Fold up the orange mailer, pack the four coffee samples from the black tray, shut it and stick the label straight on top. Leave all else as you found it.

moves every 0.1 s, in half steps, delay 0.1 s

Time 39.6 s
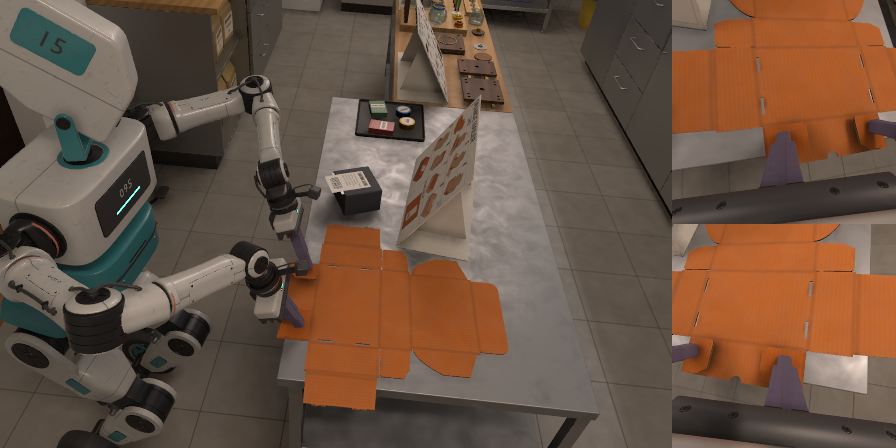C542 R490749446536592515492519402000e415669383 L494749490533592479492480402000e454679577

R496410439477500503500e477446503 L504410561522500499500
R496442459486500502500 L502442541516500500500
R498480486
L502500500
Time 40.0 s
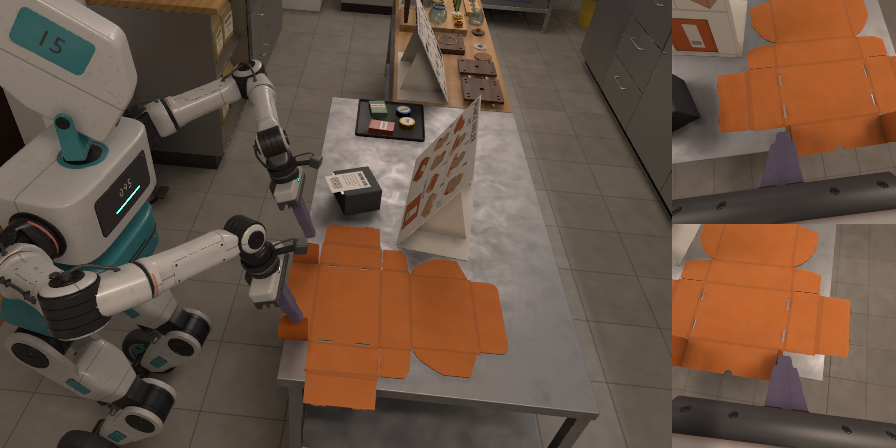C542 R489732435535594504492508401000e410660382 L494732501534594490492492401000e451670580

R502502500498500500500
hold
hold
hold
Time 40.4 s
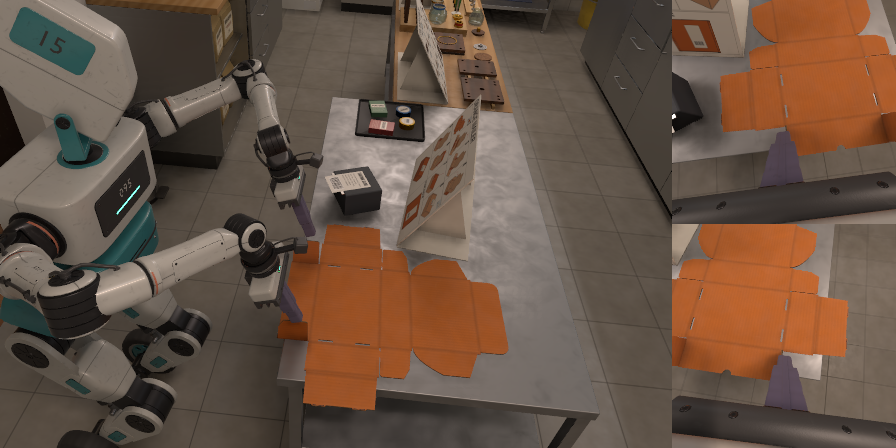C542 R489732435535594504492507401000e410660382 L494732501534594491492493401000e451670580

R500500500500500500540 L500500500500500500540
R500500500500500500540 L500500500500500500540
R500500500500500500540 L500500500500500500540
R500500500500500500538 L500500500500500500540
L500500500500500500534
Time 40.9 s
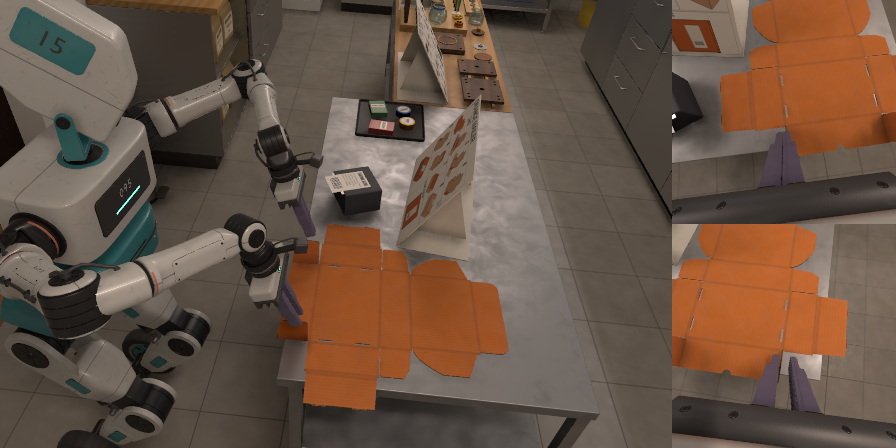C542 R489732435535594503492507401027e410660382 L494732501534594491492493401010e451670580

hold
hold
hold
R496502501 L498502500
R489506507496500501500 L491506495504500499500
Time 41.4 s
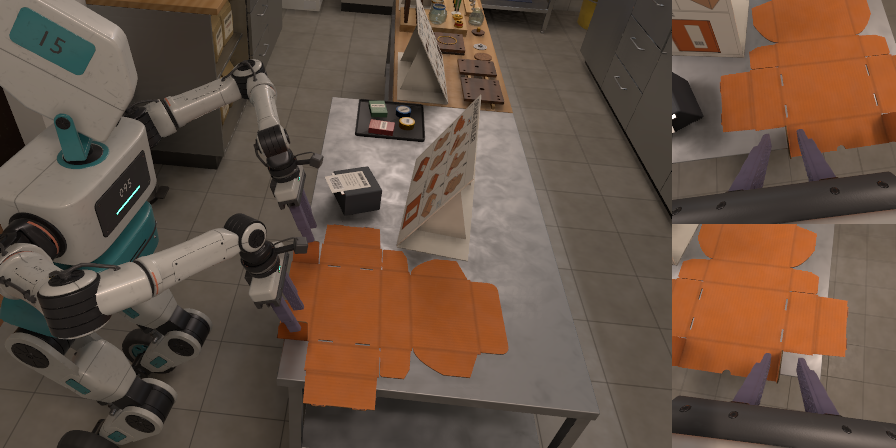C542 R489732435535594503492507401044e410660382 L494732501534594491492493401044e451670580

R484514510494500501500 L483516492508500499500
R482528514492500501500 L480528487510500499500
R488540512492502501500 L486542488508502499500e512504471
R503548506 L503548492504502501500e508508485
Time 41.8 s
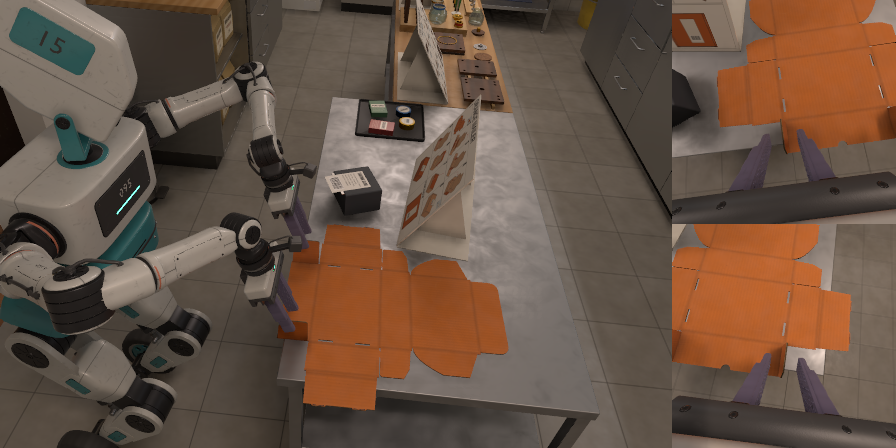C542 R486736437534594499492501400044e411659384 L491736499534594496492499400044e453670576

R514546500 L512546498e507516491
R512534498 L512536498500500500500
R506520501 L508520499
R504508501 L504508501
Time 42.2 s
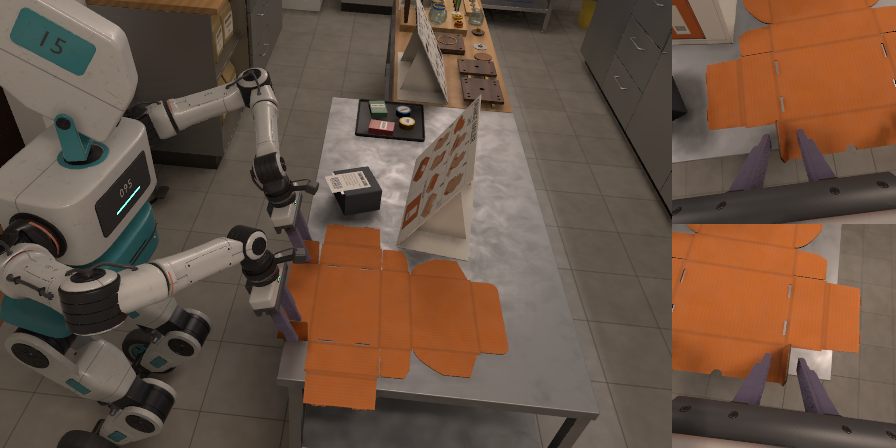C542 R488745438534594497491500400044e415663386 L493745498534594497492500400044e455672573

hold
R500500500
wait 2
R500500500500500500460 L500498500500500500460
R500500500500500500460 L500498500500500500460
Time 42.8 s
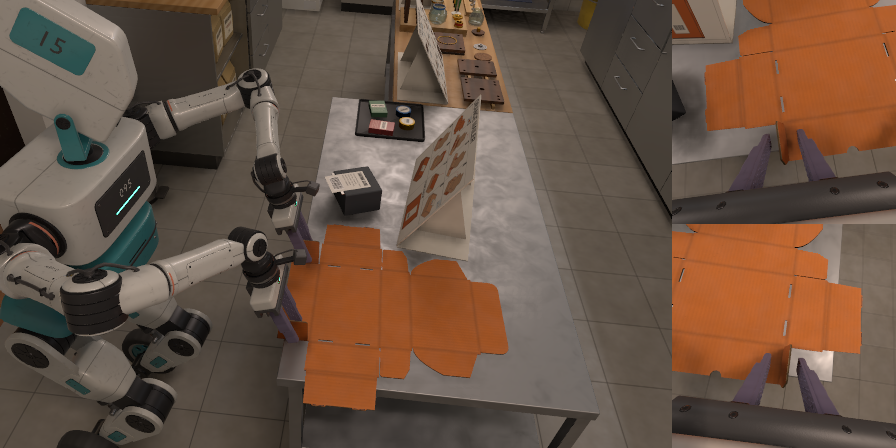C542 R488746438534594497492500400044e415664386 L493746498534594497492500400044e455673573

R500500500500500500460 L500500500500500500460
hold
R500500500500500500468 L500500500500500500475
hold
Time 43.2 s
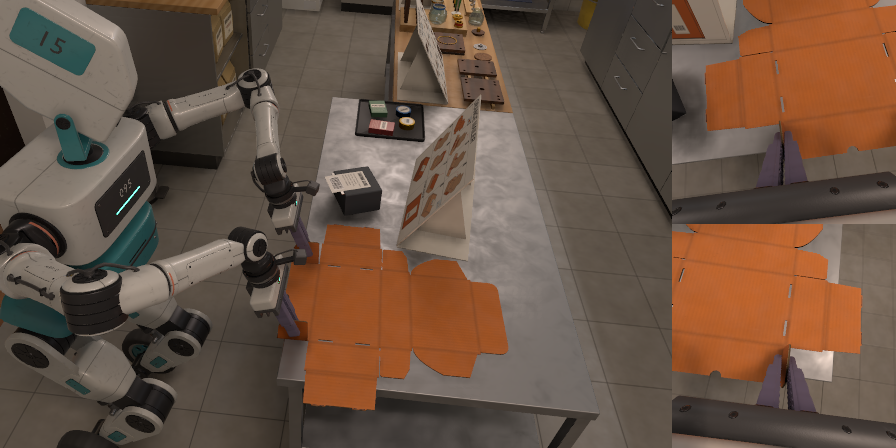C542 R488746438534594498492501400003e415664386 L493746498534594497491500400003e455673573

hold
hold
hold
hold
hold
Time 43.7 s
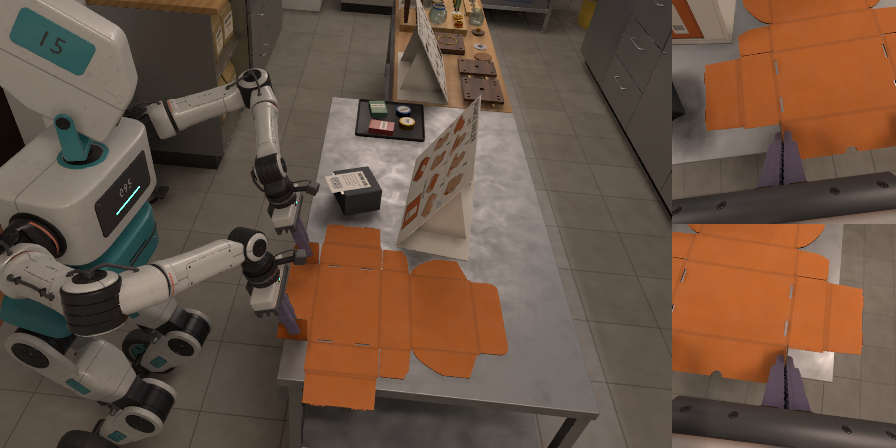C542 R488746438534594498492501400002e415664386 L493746498534594496491499400002e455673573

R493500495498504500500 L498500498502502500500
R483500492498508500500 L499500494502506500500
R469500488498512500500 L497500490502512500500
R462500485498516500500 L496500485500516500500
